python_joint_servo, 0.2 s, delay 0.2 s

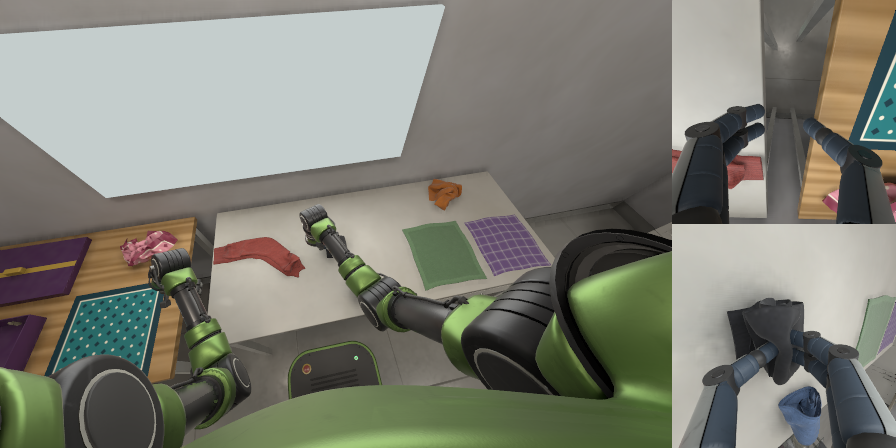R joints -23 19 71 4 -89 107, 547 -93 847, 6 -58 -81, 9 -81 58, 7, tips 0 -14 144, 12 11 147, -12 11 147. L joints 25 1 100 -36 -82 -118, 439 455 882, 0 0 -100, 3 100 0, 42, tips 0 30 145, 12 -29 147, -12 -29 147. Torso joints 708. Base. Head -11 57. Camera 102 -12 1701, 53 -10 -84, -19 -98 0
right.servo_j([-0.409, 0.327, 1.247, 0.077, -1.550, 1.873])
right.gripper.move(0.007)
right.move_thumb(0.000, -0.014, 0.144)
right.move_index(0.012, 0.011, 0.147)
right.move_middle(-0.012, 0.011, 0.147)
left.servo_j([0.430, 0.023, 1.746, -0.620, -1.436, -2.053])
left.gripper.move(0.042)
left.move_thumb(0.000, 0.030, 0.145)
left.move_index(0.012, -0.029, 0.147)
left.move_middle(-0.012, -0.029, 0.147)
torso.move(0.708)
base.move(0.000, 0.000, 0.000)
head.move(-0.188, 0.996)

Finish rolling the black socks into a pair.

right.servo_j([-0.409, 0.327, 1.246, 0.077, -1.550, 1.872])
right.gripper.move(0.026)
right.move_thumb(0.000, -0.023, 0.147)
right.move_index(0.012, 0.019, 0.147)
right.move_middle(-0.012, 0.020, 0.146)
